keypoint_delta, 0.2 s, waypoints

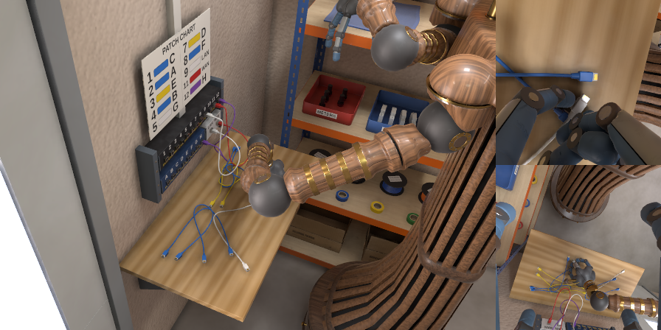R 384 662 1340, 13 97 -21, -71 -5 -70, 195, tips 0 -110 179, 109 0 179, 0 109 179, -109 0 179. L 165 1228 1245, 27 94 20, 77 -34 53, 0, tips 0 -21 147, 20 0 179, 0 25 104, -20 0 179. Base. Camera 1254, 3 66 75, 100 -5 0

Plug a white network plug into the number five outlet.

R500500500t500500500i500500500m500500500r500500500 L489509489519486520521490519t500495495i500500500m500501507r501500500 B500500500
